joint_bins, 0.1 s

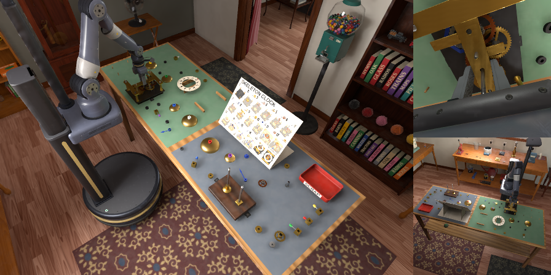R joints -17 35 109 1 37 16, 402 122 96, -1 -1 -100, 0 -100 1, 32. Torso joints 577. Base. Camera -62 -1179 1099, 38 52 -77, 80 -60 -1

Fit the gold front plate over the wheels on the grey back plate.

128 128 128 128 128 128 46 128 128 128 128
